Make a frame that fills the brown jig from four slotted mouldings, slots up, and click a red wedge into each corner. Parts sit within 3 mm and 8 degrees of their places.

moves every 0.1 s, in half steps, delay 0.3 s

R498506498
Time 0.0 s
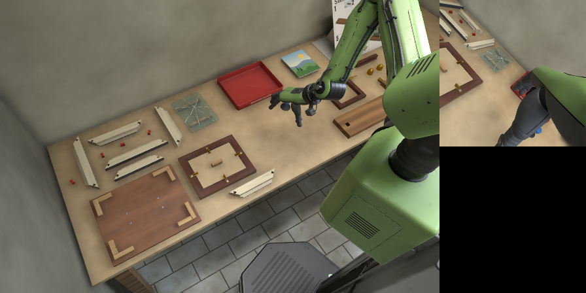C557 R559724425500600500426500568096t515488623i521606624m504606625r487607622e602612431

hold
Ri501500500r500489501
Ri502500500m501500500r500458494
Rm502500500r502436467
Rm502500500r503447447
Ri501500500r502475456
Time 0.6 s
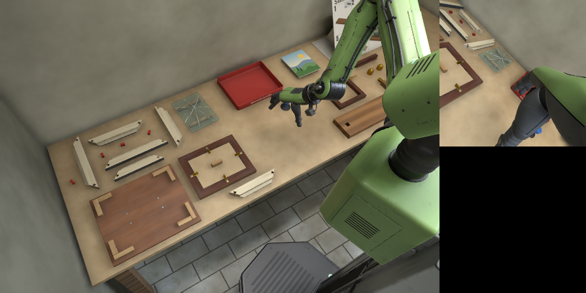C557 R559724425500600500426500568096t515488623i522605624m504606625r487601622e601612431

Rr501496477
Rr500499493
Rt500501500i500499500m500499500r500500495
R509510509502504502500t500509501i500488501m500491500
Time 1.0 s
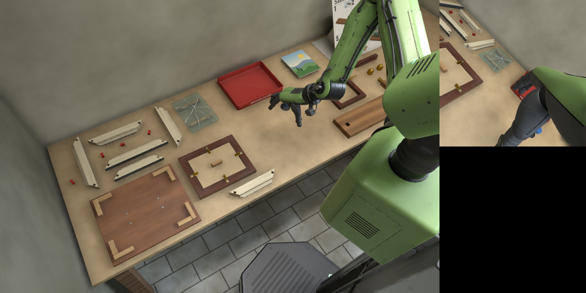C557 R559724425500600500426500568096t515488623i523606624m506606625r490539575e601612431

R524516524504510504500t500511501i500485501m500488500
R544522540507518507500t500515501i500486500m500488500
R561526555509526509500t500512500i500489500m500488500
R572528562511530509500t500513500i500488500m500488500
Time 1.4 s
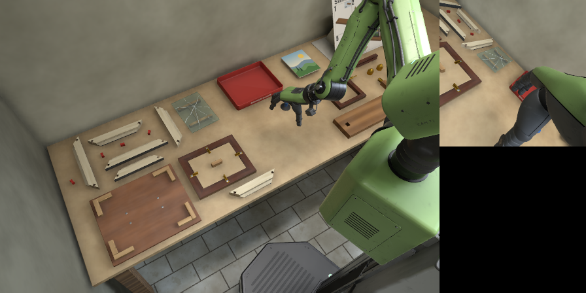C557 R560725426500600501428499569092t515493624i524598625m506601625r490540567e603612432

R576530564513532509500t500514500i500487500m500488500
R576530564513534509500t500513500i500488500m500488500
R574530564513536507500t500511500i500495500m500488500
R570530562513536507500t500503500i500495500m500495500
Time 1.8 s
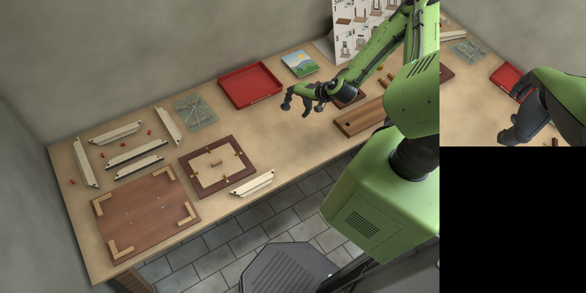C557 R573729439494599508443490581061t515508624i524582625m506586625r490540567e630626433

R563532561513536507500t500502500m500495500
R557534561512536505500t500499500i501500500m500499500
R551536562510536503500t501514497i499494499m500492498r500501498
R544536565508536501500t500503500i500499500m500498500r500500499
